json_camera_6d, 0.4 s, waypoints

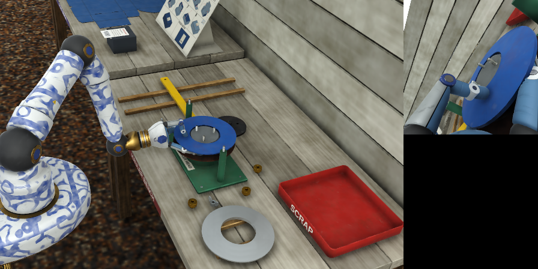R -28 -23 1559, 96 -23 15, 8 77 64, 116, tips 0 22 110, 73 48 144, -73 48 144. Base. Camera 1063, 6 -79 -61
{"arm": {"position": [-0.028, -0.023, 1.559], "rotation": [0.261, 0.602, -0.755, 0.079, 0.766, 0.638], "gripper": 0.116, "thumb": [0.000, 0.022, 0.110], "index": [0.073, 0.048, 0.144], "middle": [-0.073, 0.048, 0.144]}, "base": [0.000, 0.000, 0.000]}

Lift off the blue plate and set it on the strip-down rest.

{"arm": {"position": [-0.033, -0.041, 1.545], "rotation": [0.258, 0.603, -0.755, 0.234, 0.719, 0.654], "gripper": 0.113, "thumb": [0.000, 0.033, 0.080], "index": [0.069, 0.040, 0.149], "middle": [-0.070, 0.039, 0.148]}, "base": [0.000, 0.000, 0.000]}
